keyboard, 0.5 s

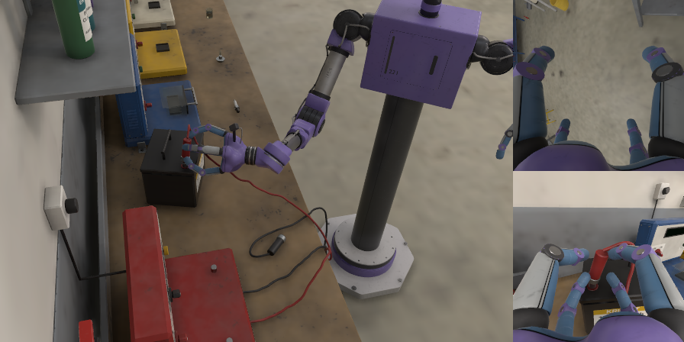R -180 1110 1230, -99 2 17, 13 71 70, 54, tips 0 -37 179, 39 0 180, 0 36 178, -37 -1 179. L 834 970 1070, -2 81 -59, -95 18 27, 195, tips 0 110 179, 110 0 179, 0 -110 179, -110 0 179. Camera 1355, 2 70 71, 100 -3 0

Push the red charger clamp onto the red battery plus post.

R> a14 f1 s8 index -3 0 -1
